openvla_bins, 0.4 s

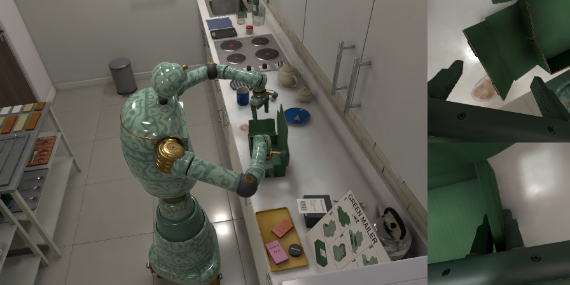R 284 151 1688, 32 71 63, 1 66 -75, 15. L 254 -145 1847, 14 80 58, -62 53 -57, 99. Base. Camera 1273, -8 -75 -66

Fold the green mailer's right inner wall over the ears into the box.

128 128 128 128 128 128 34 134 116 144 117 85 97 229 128 128 128
